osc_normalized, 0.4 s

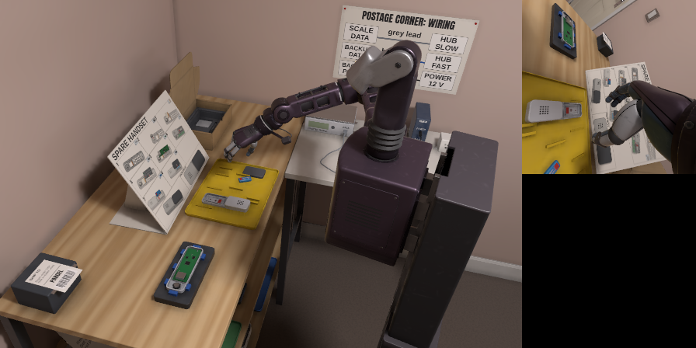R 505 -283 183, 37 -10 -92, 53 84 12, 57, tips 12 4 104, 20 74 105, 5 74 105, -8 33 56, -18 33 50. Base. Camera -39 758 1003, 33 -73 -60, -90 -43 4

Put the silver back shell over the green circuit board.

[-0.025, 0.115, -0.197, -0.127, 0.053, 0.407, -0.41, 0.000, 0.000, 0.000, 0.000, 0.000, 0.000, 0.000, 0.000, 0.000, 0.000, 0.000, 0.000, 0.000, 0.000, 0.000, 0.000, 0.000, 0.000]
